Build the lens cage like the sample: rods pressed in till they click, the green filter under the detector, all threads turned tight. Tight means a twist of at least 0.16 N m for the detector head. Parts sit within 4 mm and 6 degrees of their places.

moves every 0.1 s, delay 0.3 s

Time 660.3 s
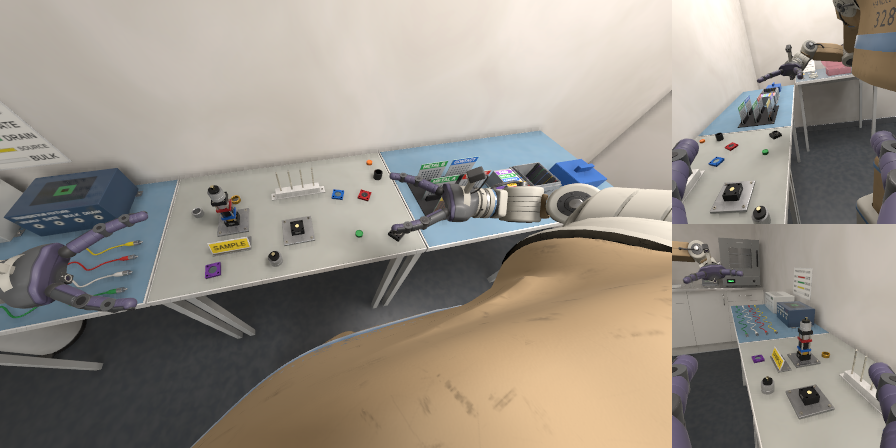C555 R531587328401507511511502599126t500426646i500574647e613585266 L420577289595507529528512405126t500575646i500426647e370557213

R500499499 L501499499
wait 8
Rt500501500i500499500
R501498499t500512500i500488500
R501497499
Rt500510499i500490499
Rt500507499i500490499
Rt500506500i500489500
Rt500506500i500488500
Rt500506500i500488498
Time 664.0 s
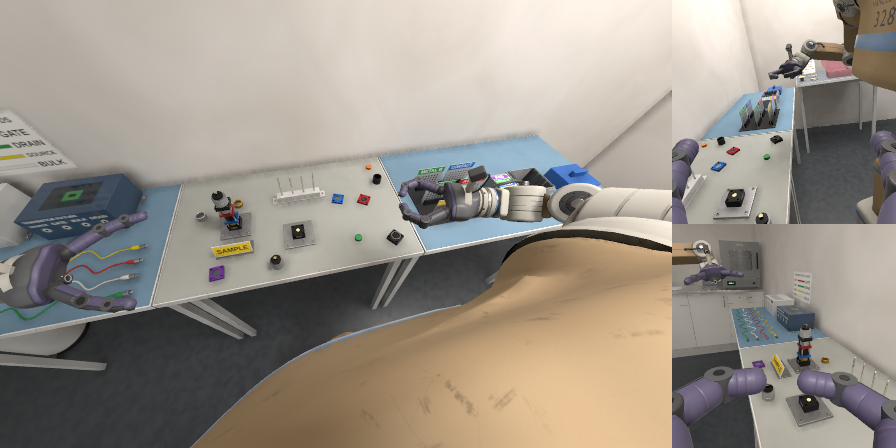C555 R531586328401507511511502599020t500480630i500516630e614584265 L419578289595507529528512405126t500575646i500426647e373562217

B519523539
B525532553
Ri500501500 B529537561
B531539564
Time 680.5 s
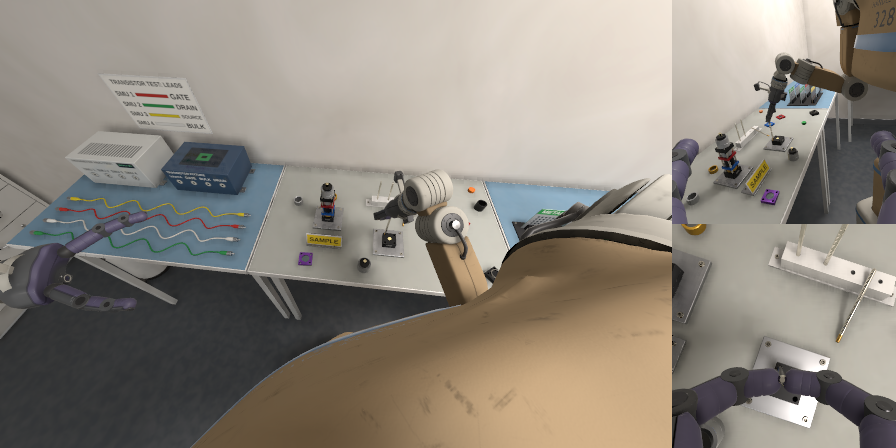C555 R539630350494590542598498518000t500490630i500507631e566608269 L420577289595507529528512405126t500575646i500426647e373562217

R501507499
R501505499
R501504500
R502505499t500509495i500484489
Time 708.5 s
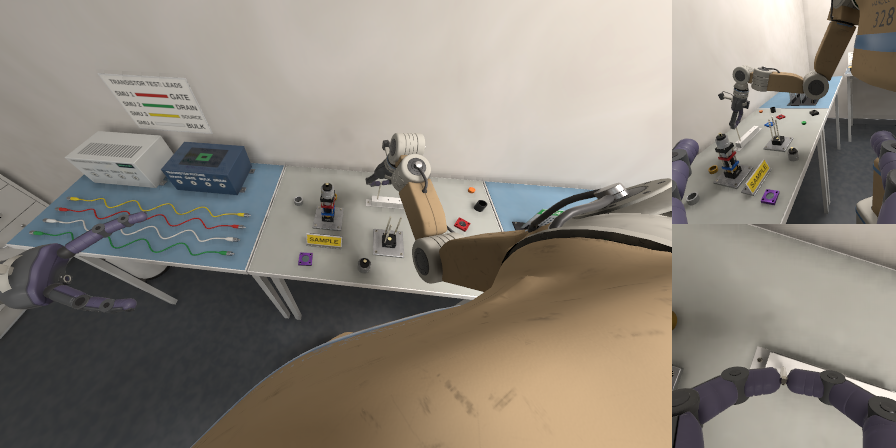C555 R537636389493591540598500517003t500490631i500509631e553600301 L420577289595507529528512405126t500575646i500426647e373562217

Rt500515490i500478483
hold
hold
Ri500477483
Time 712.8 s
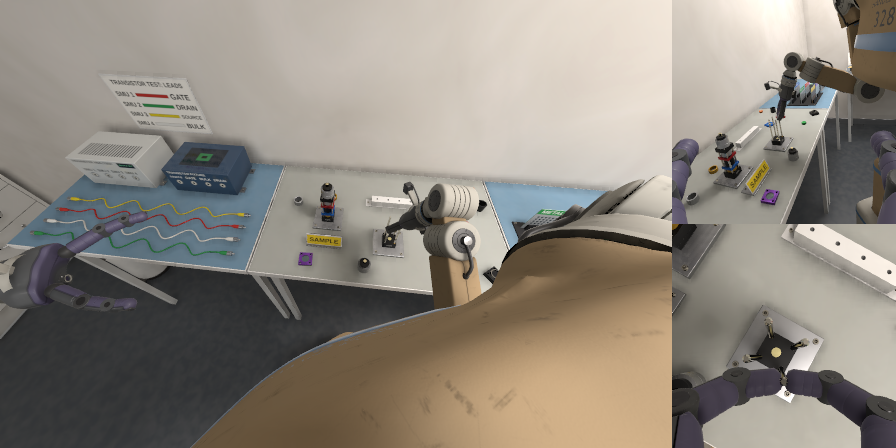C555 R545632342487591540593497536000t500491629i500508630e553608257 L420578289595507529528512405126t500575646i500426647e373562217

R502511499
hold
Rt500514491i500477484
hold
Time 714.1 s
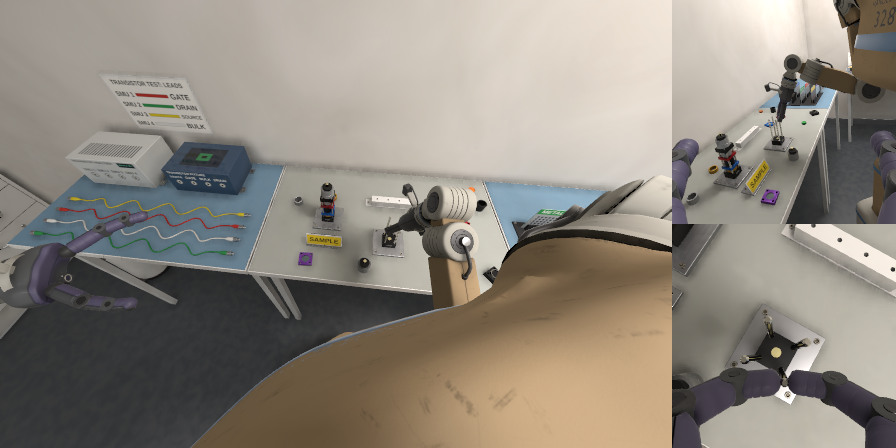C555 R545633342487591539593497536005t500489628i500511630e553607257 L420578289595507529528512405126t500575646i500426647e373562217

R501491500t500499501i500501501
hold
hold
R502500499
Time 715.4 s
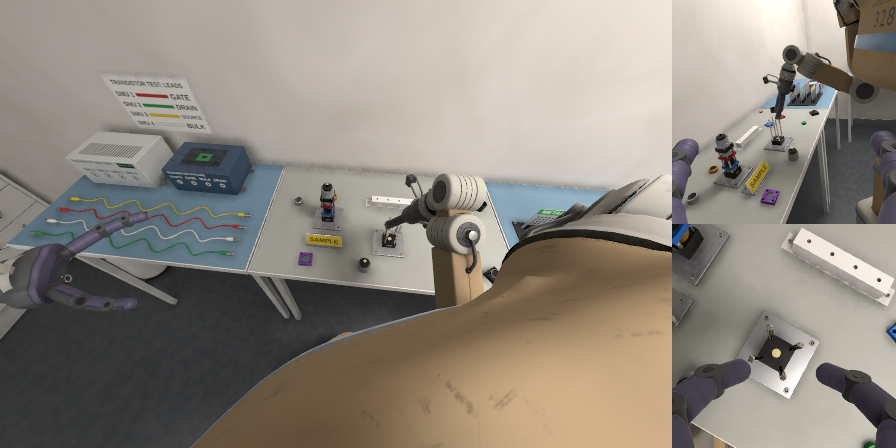C555 R545625342487591540593497536065t500459646i500540646e554608261 L420578289595507529528512405126t500575646i500426647e373562217

hold
hold
Rt500505500i500494500
Rt500513500i500488500
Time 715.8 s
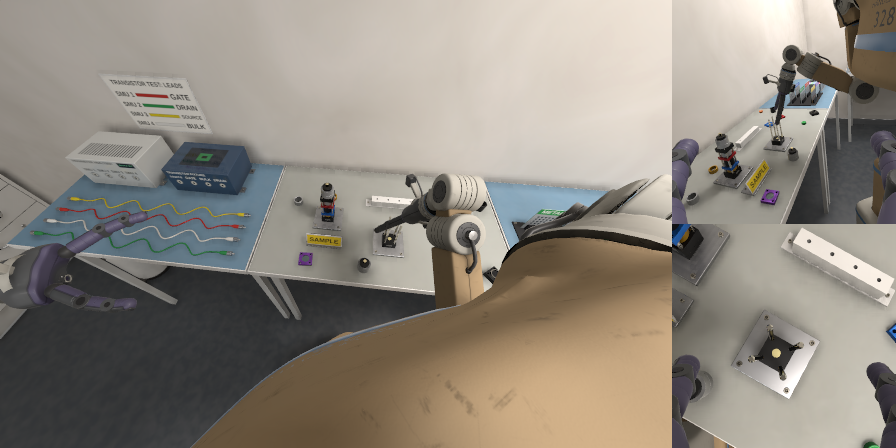C555 R545625342487591540593497536126t500426646i500573647e554608261 L420578289595507529528512405126t500575646i500426647e373562217

Rt500512500i500488500
Rt500510500i500489500
Rt500507500i500489500
Rt500505500i500488500
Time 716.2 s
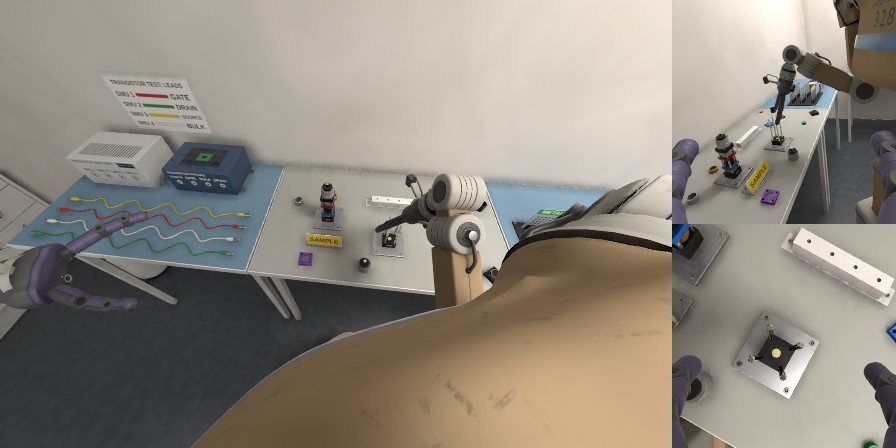C555 R545625342487591540593497536119t500432646i500567647e554608261 L420578289595507529528512405126t500575646i500426647e373562217

Rt500505500i500489500
Rt500506500i500489500
Rt500507500i500488500
Rt500508500i500488500
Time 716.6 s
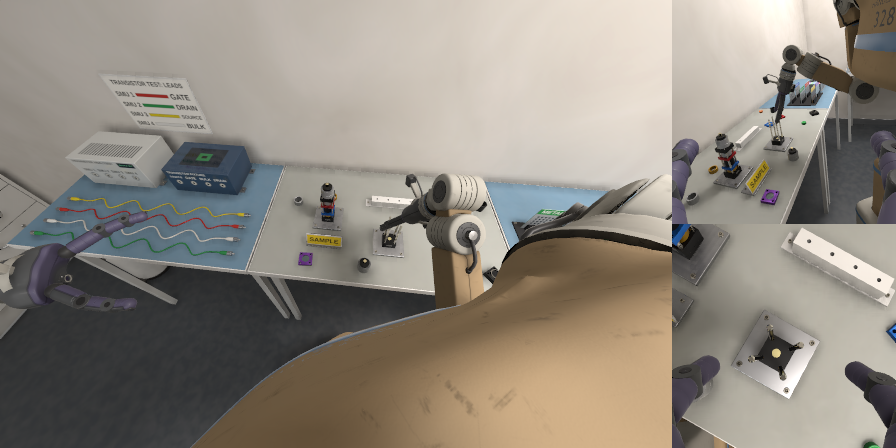C555 R545625342487591540593497536093t500443646i500553647e554608261 L420578289595507529528512405126t500575646i500426647e373562217

Rt500508500i500488500
Rt500508500i500495500
Rt500508500i500495500
Rt500510500i500496500
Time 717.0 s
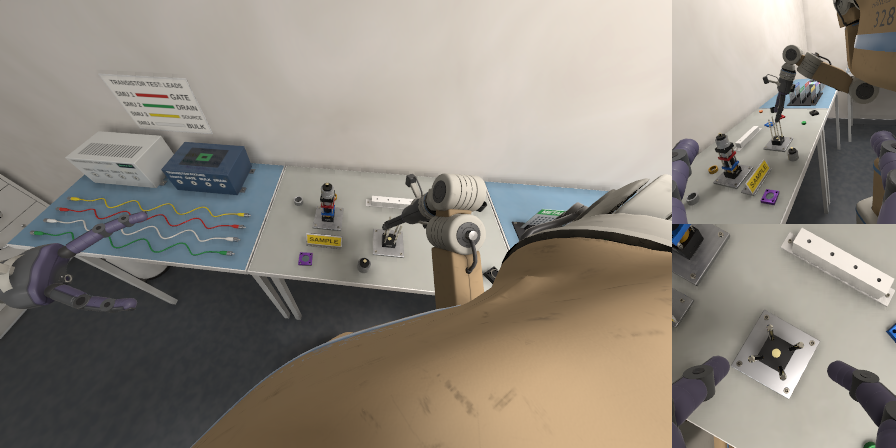C555 R545625342487591540593497536072t500451646i500539647e554608261 L420578289595507529528512405126t500575646i500426647e373562217

Rt500501500i500498500
Rt500507499i500486497
Rt500505500i500499500
Ri500501500
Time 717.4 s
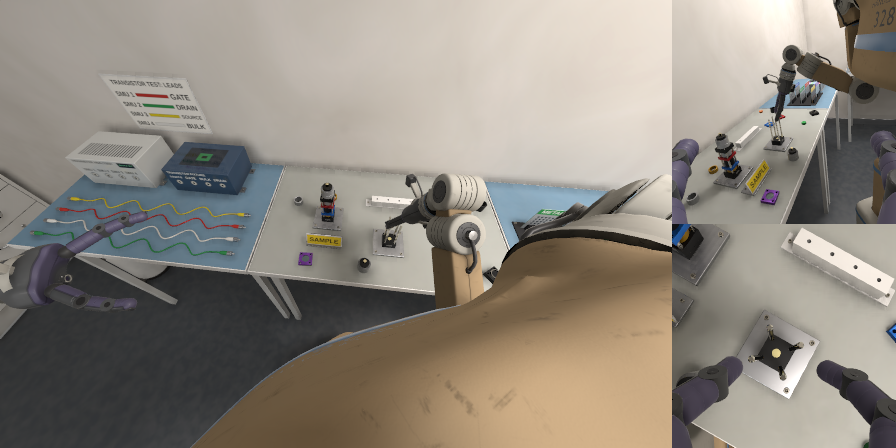C555 R545625342487591540593497536054t500462646i500532647e554608261 L420578289595507529528512405126t500575646i500426647e373562217

Rt500503500
hold
R500499500
R497498506500498500500
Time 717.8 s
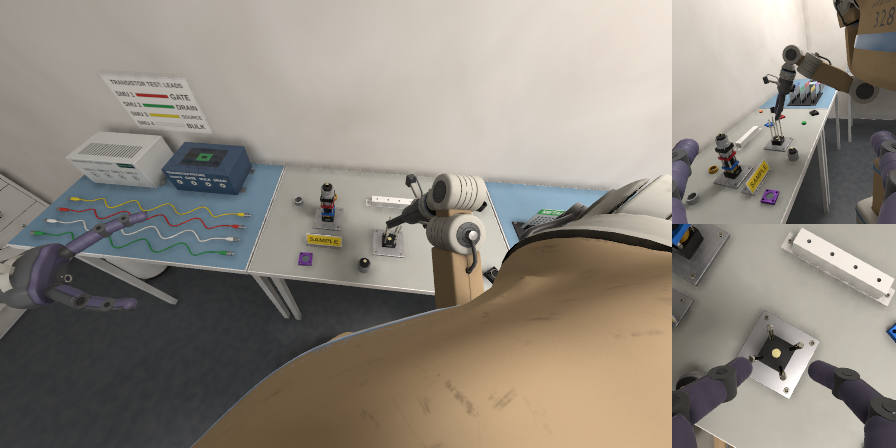C555 R545625342487591540593497536043t500468646i500528646e554608261 L420578289595507529528512405126t500575646i500426647e373562217

R494496513500496501500
R488495523501494501500
R482494532501492501500
R478492538501490502500
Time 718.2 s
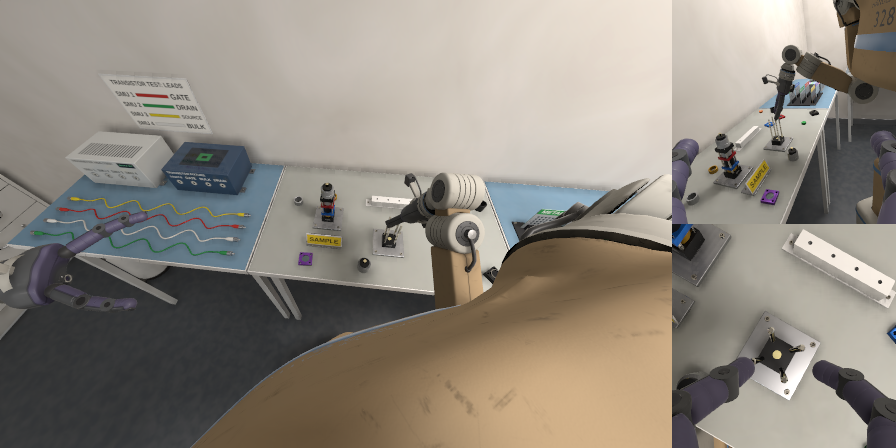C555 R544625343487591539593497537044t500469646i500530646e554608263 L420578289595507529528512405126t500575646i500426647e373562217

R476491539501489502500
R474491539502489502500
R472491538502488502500
R470491535502489502500
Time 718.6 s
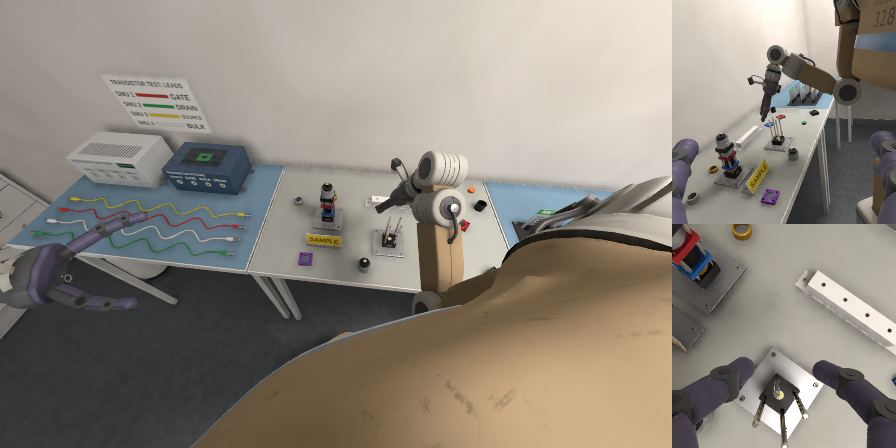C555 R536623356481590538588499548044t500470646i500530646e549607277 L420578289595507529529512405126t500575646i500426647e373562217

R468490534502489502500
R466491532502489502500
R464494529502489502500
R463500527502489502500
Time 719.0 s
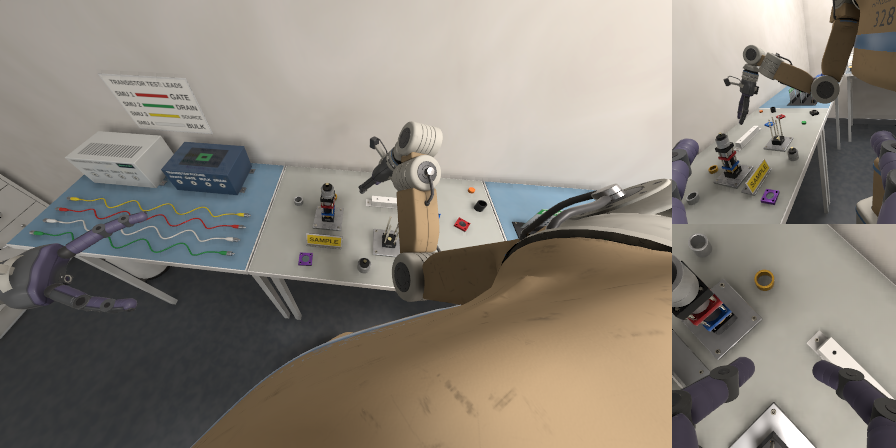C555 R523620373472589535578500563044t500470646i500530646e541601294 L420578289595507529528512405126t500575646i500426647e373562217

R465509525502490502500
R472522520502492502500
R480534514502494501500
R489541507501497501500
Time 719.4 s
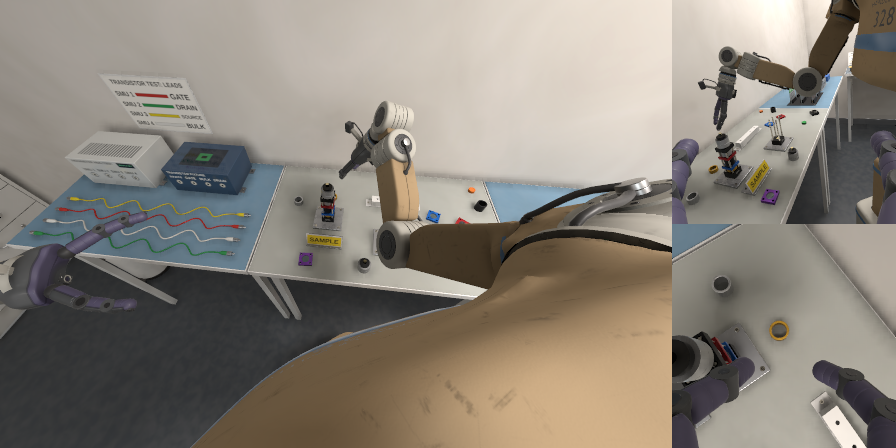C555 R507618387464588531566500575044t500470646i500530646e533592305 L420578289595507529529512405126t500575646i500426647e373562216

R495545503501499501500
R500545500
R502542498
R502531497
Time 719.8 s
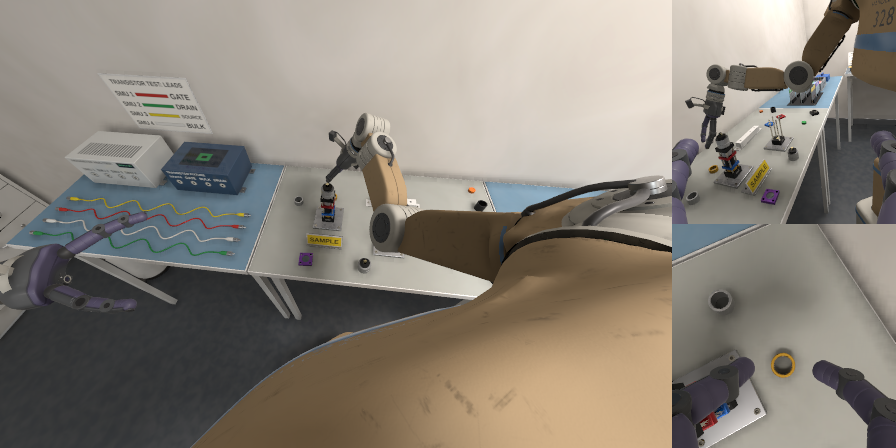C555 R497632394460587528559501581044t500470646i500530646e531588310 L420578289595507529529512405126t500575646i500426647e373562216

R502521498
R502509499
hold
R501499498
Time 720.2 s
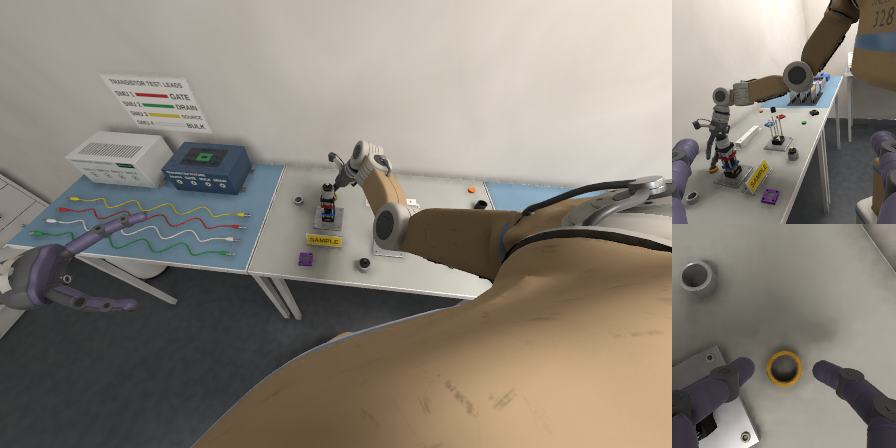C555 R496649394459587529559500581044t500470646i500530646e532588310 L420578289595507529529512405126t500575646i500426647e373562216

hold
hold
hold
R501502500
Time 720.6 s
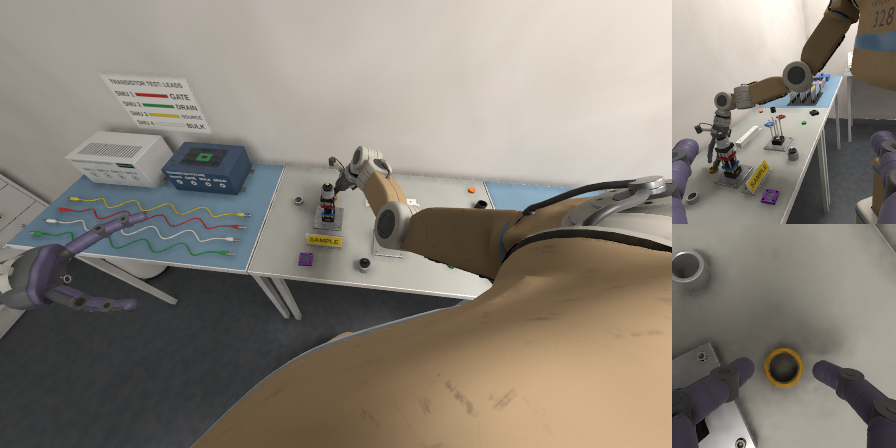C555 R496652394460587529559500581044t500470646i500530646e533588311 L420578289595507529528512405126t500575646i500426647e373562216

R500506500
R501508500
R501508499
R501504498
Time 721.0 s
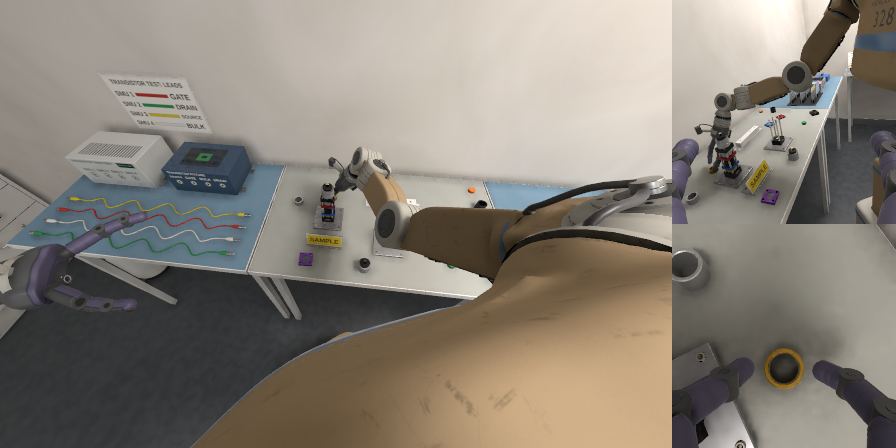C555 R496653394460587529559500581044t500470646i500530646e533588311 L420578289595507529528512405126t500575646i500426647e373562216

hold
hold
hold
hold
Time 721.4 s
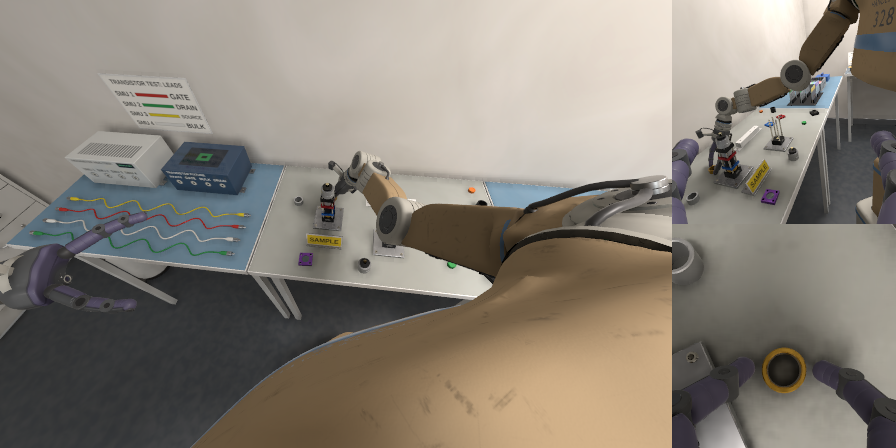C555 R496656394460587529559500581044t500470646i500530646e534587312 L420578289595507529528512405126t500575646i500426647e373562216

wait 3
Rt500505500i500495500
hold
Rt500505500
Rt500505500i500495500
Rt500505500i500496500
Rt500499500i500499500
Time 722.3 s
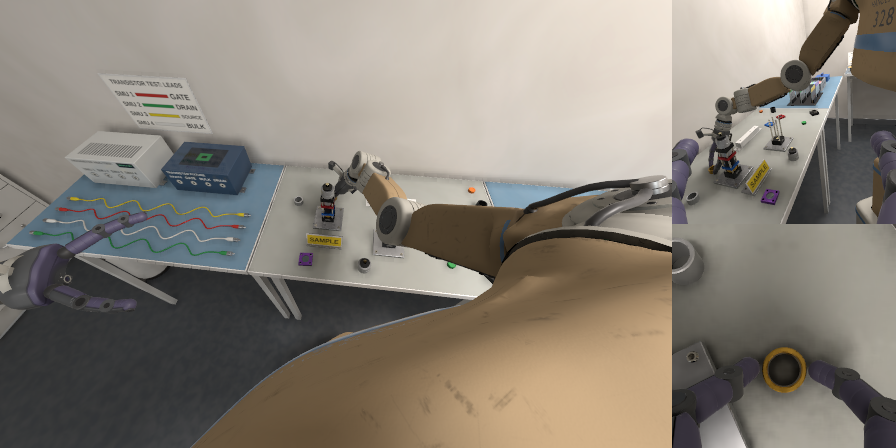C555 R496656394460587529559500581036t500474646i500526646e534587312 L420578289595507529528512405126t500575646i500426647e373562216

Rt500502499i500495499
Rt500506498i500490497
Rt500510497i500487496
hold
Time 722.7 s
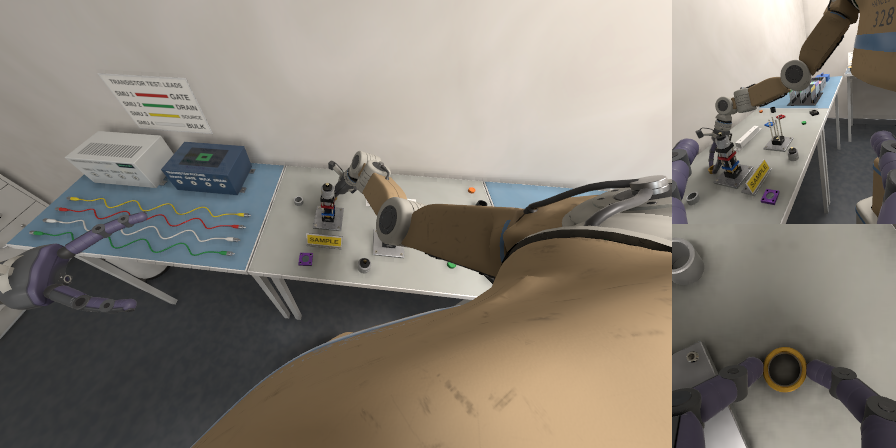C555 R496656394460587529559500581032t500476646i500524647e534587312 L420578289595507529528512405126t500575646i500426647e373562216

Ri500487496
hold
hold
R501493498
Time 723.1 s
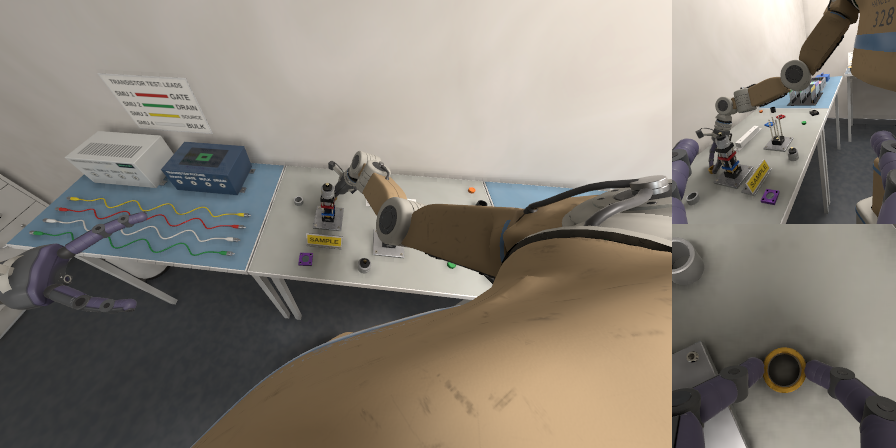C555 R496656394460587529559500581029t500477646i500523646e534587312 L420578289595507529528512405126t500575646i500426647e373562216

R501487498
R501480499
R501472499
R501460499
R501452499
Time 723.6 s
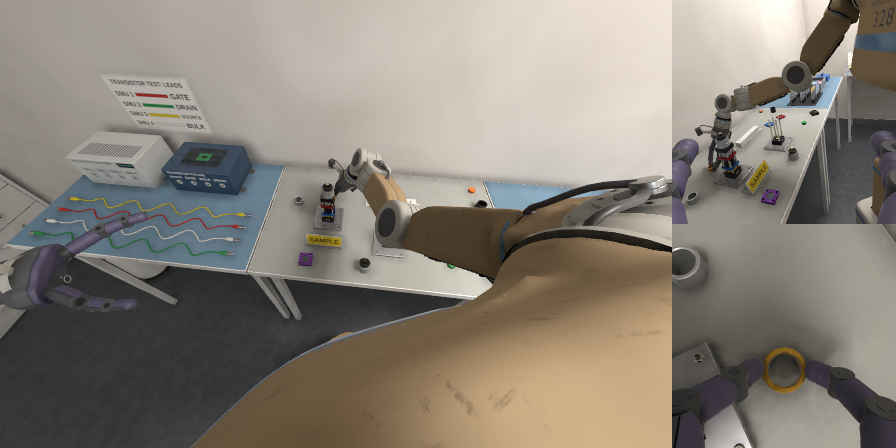C555 R496653394460587529559500581029t500477646i500523646e533588311 L420578289595507529528512405126t500575646i500426647e373562216

R501452499
R502456498
R506462494500503500500
R512470488500507500500
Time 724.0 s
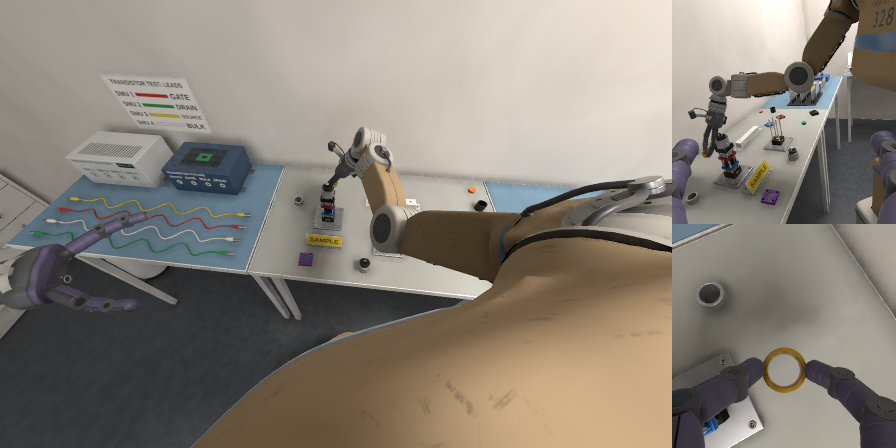C555 R496635394460587530559500581029t500477646i500523646e531588309 L420578289595507529528512405126t500575646i500426647e373562216

R518480480500511500500
R524488474499515500500
R527490471499517500500
R528491470500517500500
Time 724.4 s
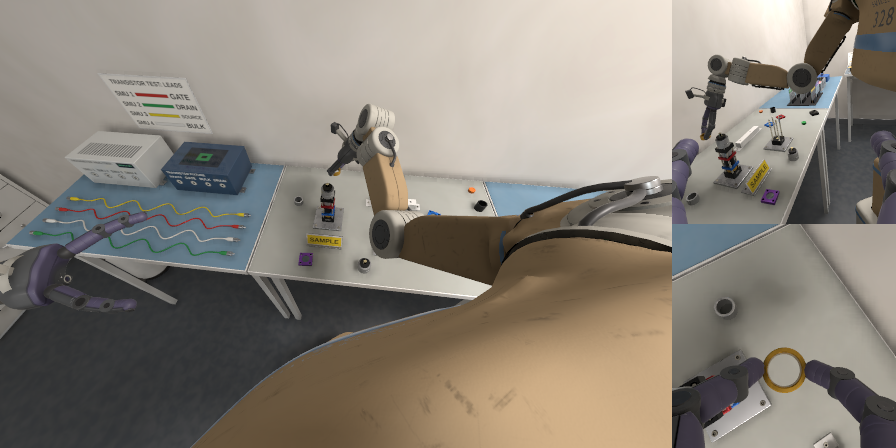C555 R500620390462586533565499576029t500477646i500523646e530589307 L420578289595507529528512405126t500575646i500426647e373562216

R528492469500518500500e530519481
R528493469499518500500e533515484
R528497470499518500500
R527501470500518500500
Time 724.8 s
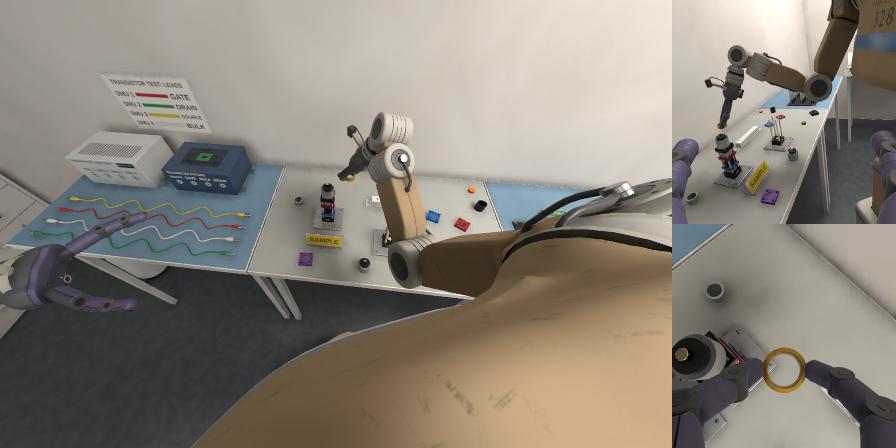C555 R511616378471586542582499557029t500477646i500523646e540599298 L420578289595507529528512405126t500575646i500426647e373562217

R528505469500518500500
R528507469499518501500
R528509469499518501500
R527509470499517500500
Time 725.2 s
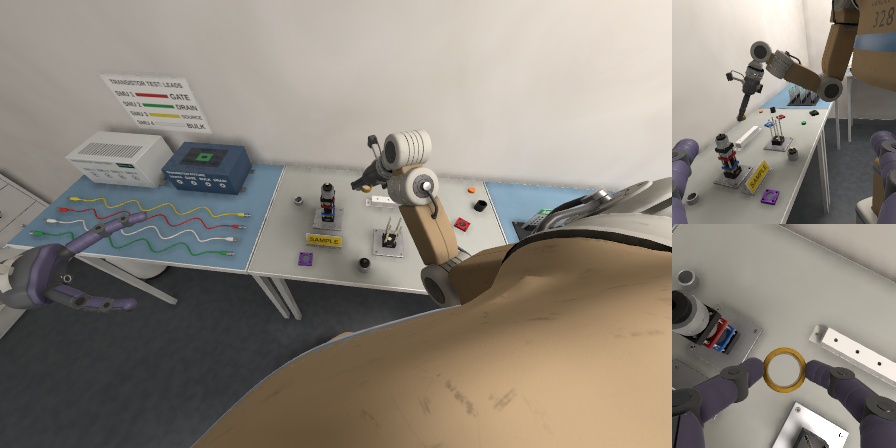C555 R523615365484586548594499533029t500477646i500523646e557605291 L420578289595507529528512405126t500575646i500426647e373562217

R527509471499517500500
R525508473500516500500
R519506479500512500500
R512504486499508500500
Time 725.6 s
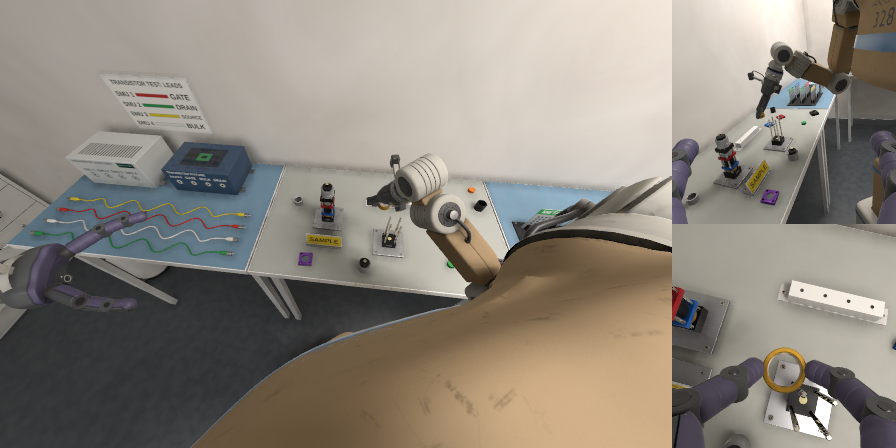C555 R535619352496586550600500507029t500477646i500523646e578604284 L420578289595507529528512405126t500575646i500426647e373562217

R506502493499505500500
hold
R501499499
hold
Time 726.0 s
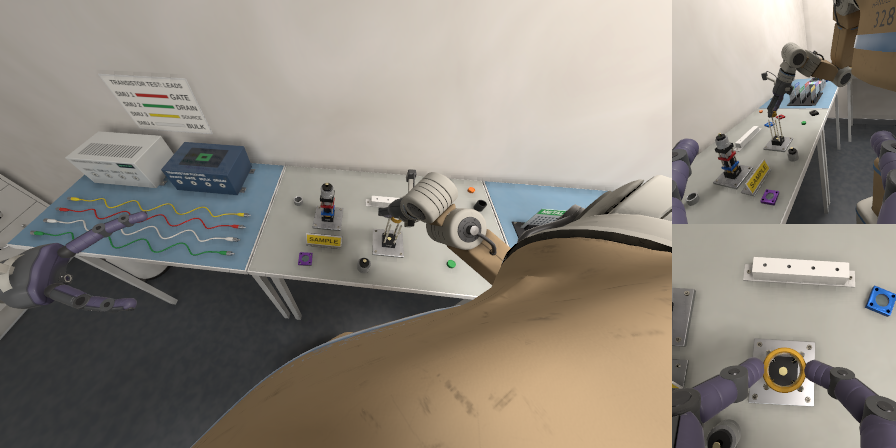C555 R542622344504586550600500491029t500477646i500523646e590601281 L420578289595507529528512405126t500575646i500426647e373562217

hold
R500500500
R499503500
R500506500
R501509499
R501514499
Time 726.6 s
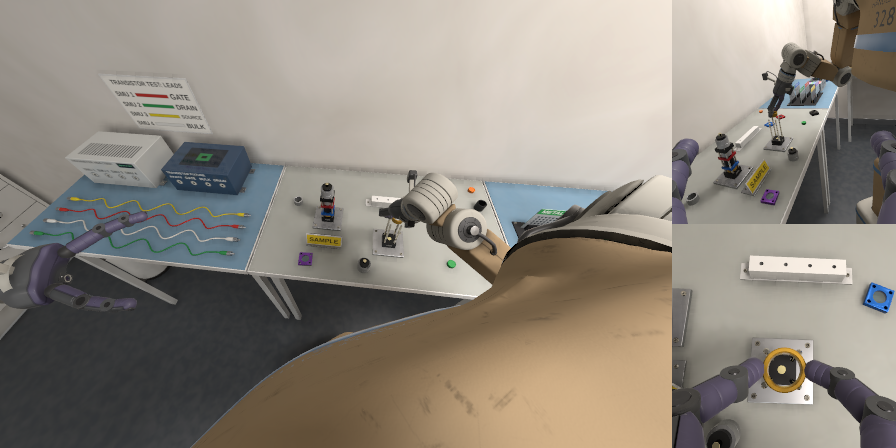C555 R542622344505587550599500490029t500477646i500523646e590600281 L420578289595507529528512405126t500575646i500426647e373562217

R500519499
R500523499
R501525499
R501526499
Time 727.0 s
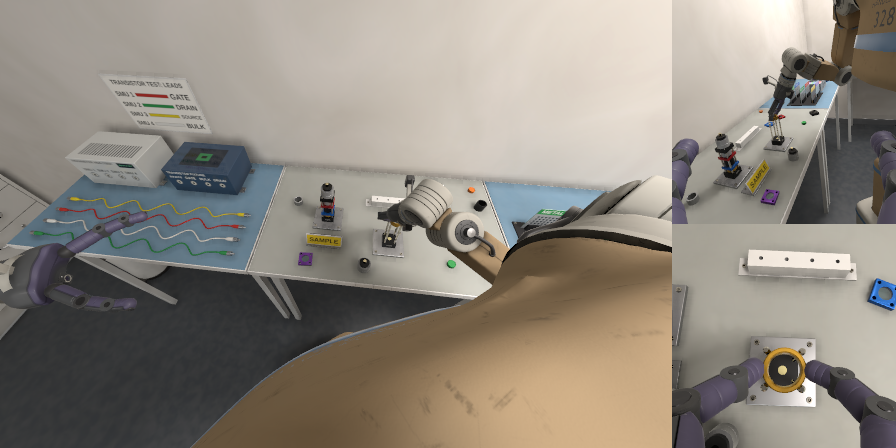C555 R542627344505587550599500490029t500477646i500523646e592600280 L420578289595507529528512405126t500575646i500426647e373562217

R500525499
R500523499
R501520499
R500514498
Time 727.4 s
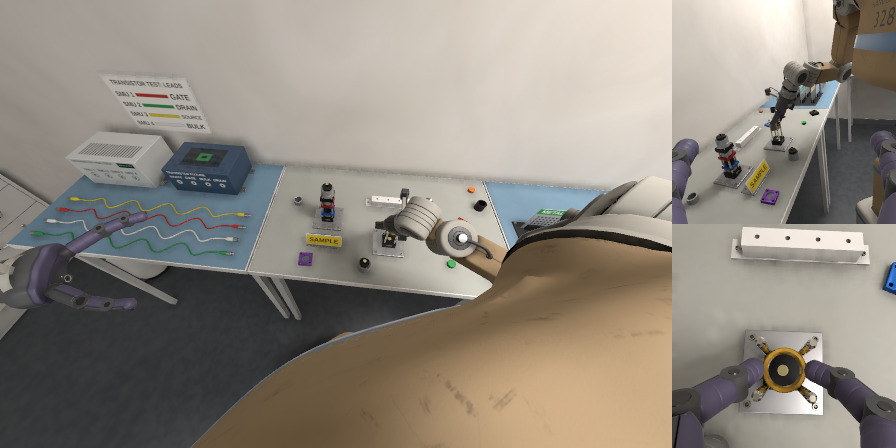C555 R542639344505587550599500489029t500477646i500523646e596597280 L420578289595507529528512405126t500575646i500426647e373562217

R500508498
R501504499
R500500499
hold
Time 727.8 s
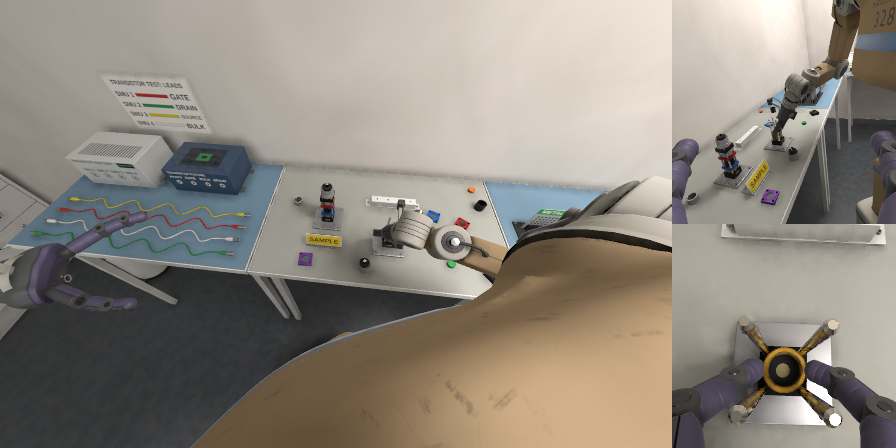C555 R542648344505587550599500490029t500477646i500523646e600594285 L420578289595507529528512405126t500575646i500426647e373562217

hold
hold
hold
hold
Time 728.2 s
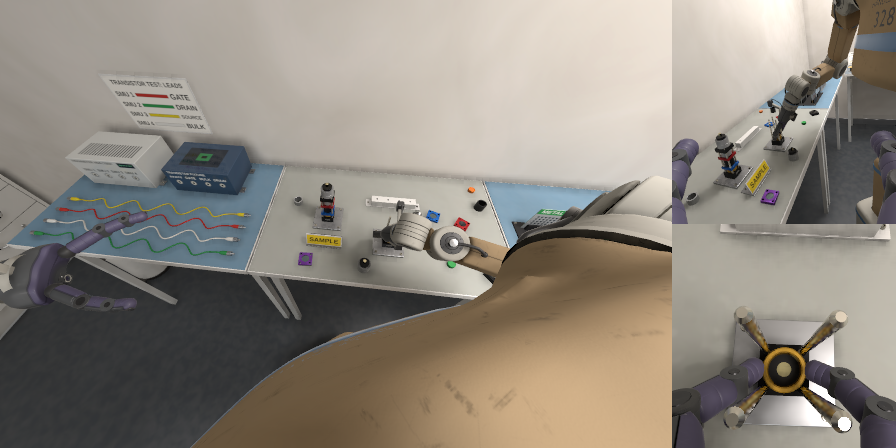C555 R542649344505587550599500490029t500477646i500523646e600594285 L420578289595507529528512405126t500575646i500426647e373562217

R500500499
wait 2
R501499500t500506498i500490497
R501498500t500502499i500497499
R500496499t500499500i500501500
R500494499t500497500i500503500e499500502
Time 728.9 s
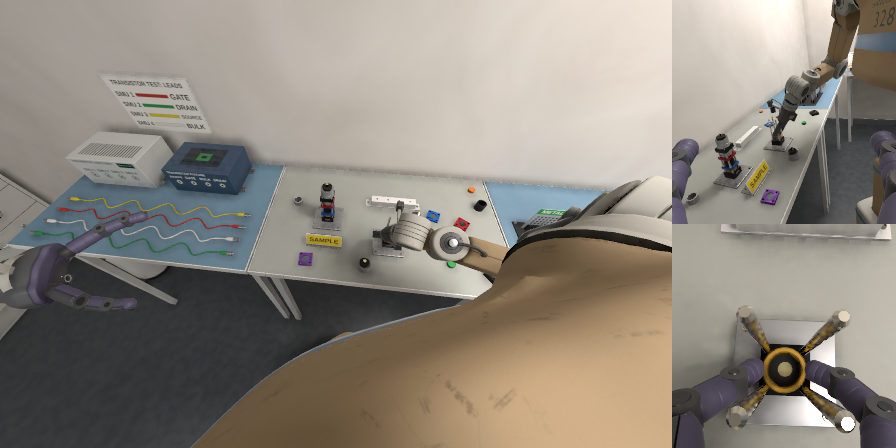C555 R542649344505587550599500490029t500477645i500523646e600594285 L420578289595507529528512405126t500575646i500426647e373562217

R501492499t500495500i500505500
R501491499t500494500i500506500
R501494499i500504500
hold
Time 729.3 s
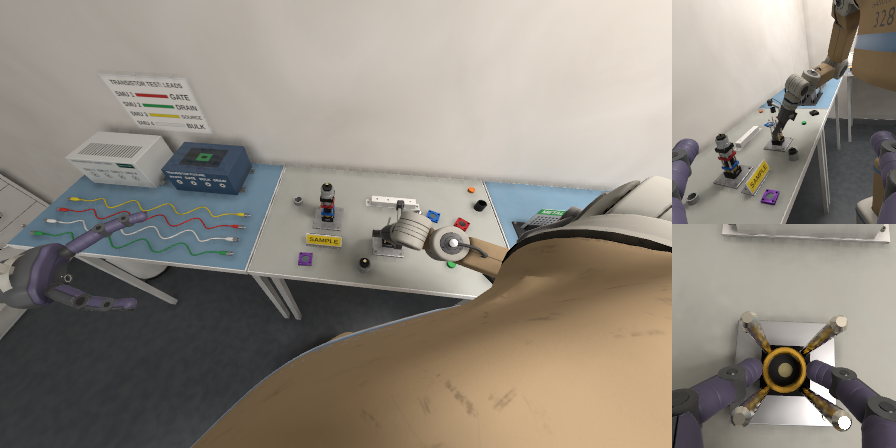C555 R542648344505587550599500490033t500475646i500525646e599594285 L420578289595507529528512405126t500575646i500426647e373562217

hold
hold
Rt500498501i500503501
Rt500487504i500513503
Rt500473504i500528503
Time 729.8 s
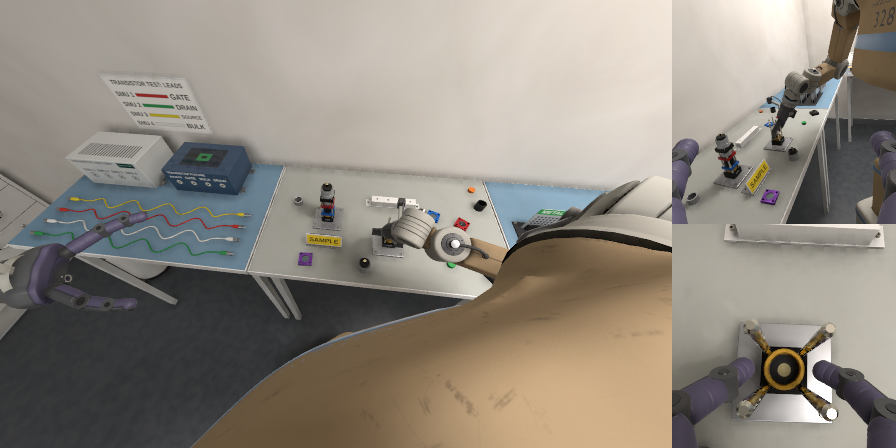C555 R542646344505587550599500490044t500469646i500530646e599594284 L420578289595507529528512405126t500575646i500426647e373562217

Rt500462500i500537500
Rt500469496i500532497
Rt500483496
Rt500494498
hold
